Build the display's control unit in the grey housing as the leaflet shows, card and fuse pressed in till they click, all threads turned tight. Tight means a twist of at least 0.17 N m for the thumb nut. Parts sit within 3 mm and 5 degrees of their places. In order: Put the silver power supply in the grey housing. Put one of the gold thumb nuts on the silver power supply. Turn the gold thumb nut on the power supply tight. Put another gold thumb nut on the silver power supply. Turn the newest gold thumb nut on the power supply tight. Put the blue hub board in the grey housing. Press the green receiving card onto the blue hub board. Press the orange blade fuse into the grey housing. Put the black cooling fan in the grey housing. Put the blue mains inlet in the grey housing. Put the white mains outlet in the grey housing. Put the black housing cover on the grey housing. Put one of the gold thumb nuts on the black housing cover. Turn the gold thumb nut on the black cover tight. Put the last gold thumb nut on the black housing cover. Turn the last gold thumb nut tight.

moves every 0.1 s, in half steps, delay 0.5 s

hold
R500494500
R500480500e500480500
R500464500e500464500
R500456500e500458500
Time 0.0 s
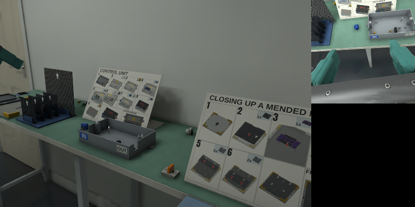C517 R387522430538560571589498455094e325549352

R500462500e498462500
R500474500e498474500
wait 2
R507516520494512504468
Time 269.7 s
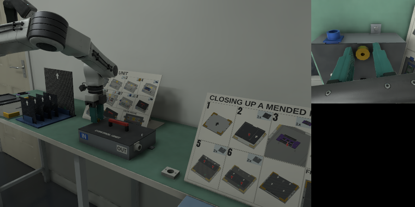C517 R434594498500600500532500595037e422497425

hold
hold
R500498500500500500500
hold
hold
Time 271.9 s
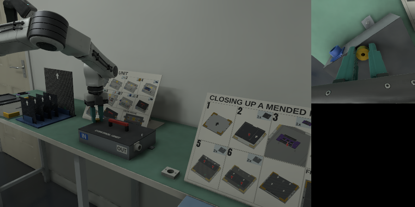C517 R435594498500600500590500543024e422497426

R500500502500612500500
R500500502500612500500
R500500502500612500500
R500500502500612500500
R500500502500612500500
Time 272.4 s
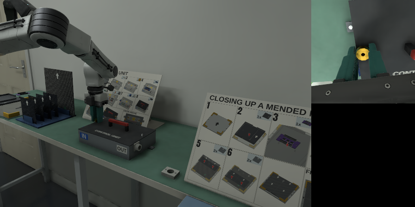C517 R434594498500600500583500444024e423495427

R500500502500612500500
R500500502500612500500
R500500500500604500500
R500500500500564500500
R500500500500522500510
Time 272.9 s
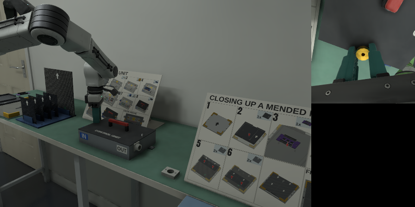C517 R434594498500600500493500400024e423492428

R500500500500504500508
hold
hold
R500500500500492500500
R500498500500454500500
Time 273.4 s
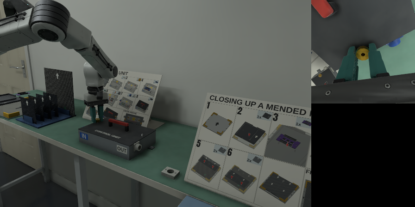C517 R434594498500600500417500444024e423490430

R500498500500412500500
R498500500500392500500
R498500500500388500500
R500500500500388500500
R500500500500388500500
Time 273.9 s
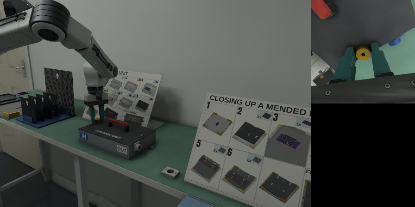C517 R434594498500600500417500444032e423490430

R500500500500388500500
R500498500500390500500
R500498500502390500500
R500500500502388500500
R500500498500388500500
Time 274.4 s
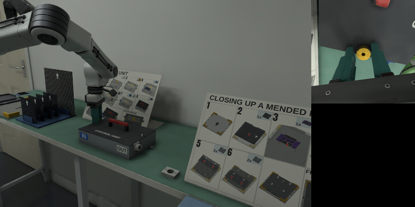C517 R434594498500600500498500400032e423493428

R498500500500388500500
R498500500500388500500
R500500500500388500500
R500498500500390500500
R500498500502390500500
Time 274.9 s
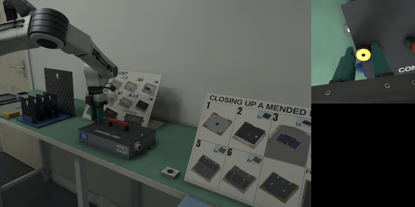C517 R434594498500600500585500448032e423495427

R500500500502388500500
R500500500500388500500
R500500500500388500500
R500500500500388500500
R500500500500388500500
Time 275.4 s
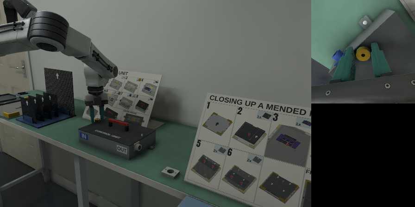C517 R434594498500600500588500548032e423497426

R500498500500396500500
R500498500500436500500
R500498500500478500500
hold
R500500500500500500469
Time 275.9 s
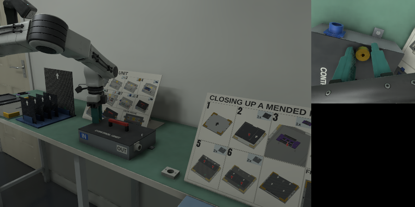C517 R434594498500600500502500600032e422499425

hold
hold
hold
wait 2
R498498500500508500500
R498498500500546500500
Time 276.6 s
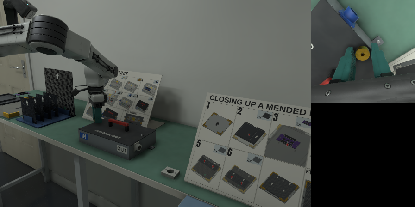C517 R434594498499600500454500589032e422500425

R498500500500588500500
R498500500500608500500
R498500502500612500500
R498500502500612500500
R498500502500612500500
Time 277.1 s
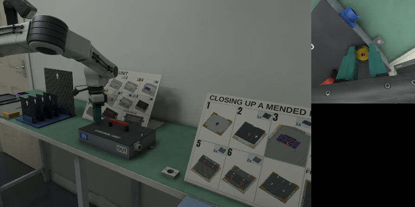C517 R435594498500600500456500590023e422500425

R498500502500612500500
R498500502500612500500
R498500502500612500500e502488510
R498500502500612500500
R498500502500612500500
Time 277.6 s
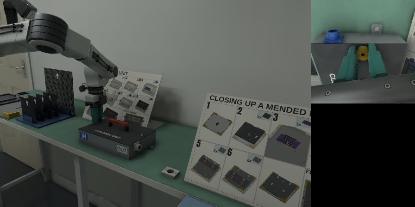C517 R435594498500600500547500588023e422499425

R498500502500612500500
R500500502500612500500
R500500502500612500500
R500500502500614500500
R500500502500614500500
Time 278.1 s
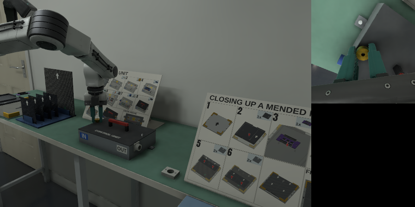C517 R434594498500600500600500504023e423496426

R500500502500612500500
R500500502500612500500
R500500502500612500500
R500500502500612500500
R500500502500612500500
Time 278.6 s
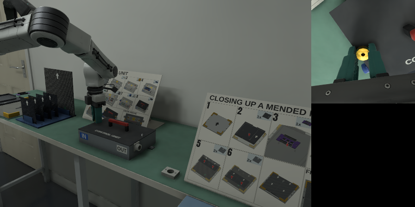C517 R434594498500600500553500415023e423494427

R500500502500604500500e500484510
R500500500500566500500
R500500500500524500510
R500500500500504500509
hold
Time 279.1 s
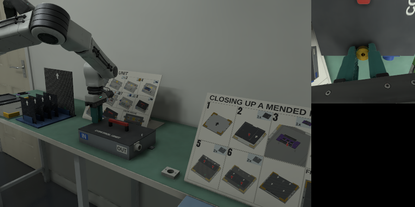C517 R434595498500600500453500412023e423492429

hold
hold
hold
hold
hold
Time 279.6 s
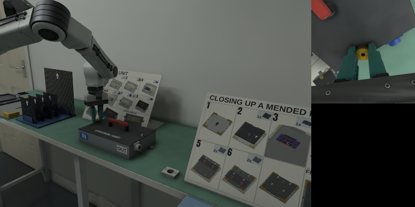C517 R434595498500600500416500445023e423489430

R500498500500454500500
R500498500500408500500
R498498500500390500500
R498500500500388500500
R500500500500388500500
R500500500500388500500
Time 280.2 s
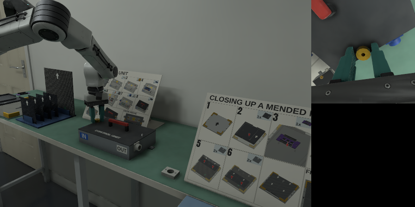C517 R434595498500600500416500445032e423490431

R500498500502388500500
R500500500502390500500
R500500498500390500500
R500500500500388500500
R500498500500388500500
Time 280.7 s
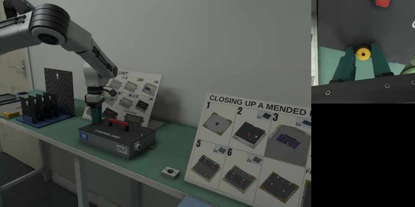C517 R434594498500600500498500400032e423492429

R500498500500388500500
R498500500500388500500
R500500500500388500500
R500500500500390500500
R500500500500390500500
